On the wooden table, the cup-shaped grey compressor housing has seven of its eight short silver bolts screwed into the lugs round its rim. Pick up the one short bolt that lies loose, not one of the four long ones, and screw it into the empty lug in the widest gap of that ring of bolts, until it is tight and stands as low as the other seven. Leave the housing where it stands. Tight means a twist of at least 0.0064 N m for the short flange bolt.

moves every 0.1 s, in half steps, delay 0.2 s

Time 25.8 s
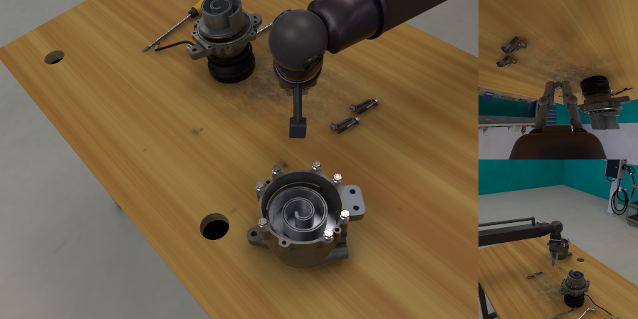C554 R508637384501590544400500502011e529593376

hold
R504502500494474498500
R510506499489448498500
R517506499488424500500
R518506495491408499500
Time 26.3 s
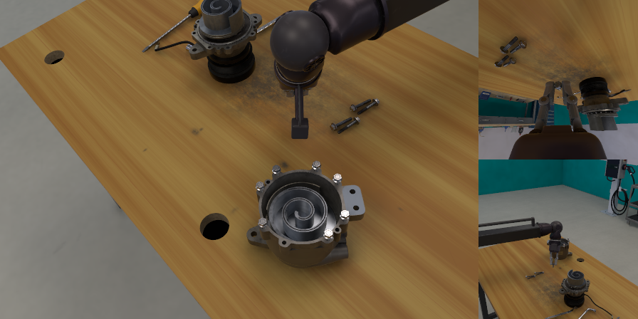C554 R509637384496591542401501488011e534592378

R516502494496402502500
R513496491503402507500
R510492492509402508500
R506488490515404510500
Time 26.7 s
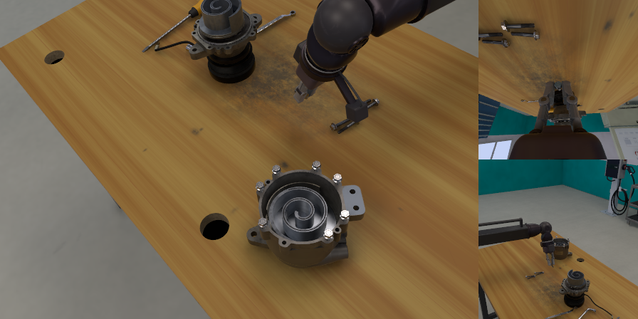C554 R513638383471592526431498428011e550592385

R502486489520406513500
R500482488525410516500
R497480486530412519500
R493478481534414521500
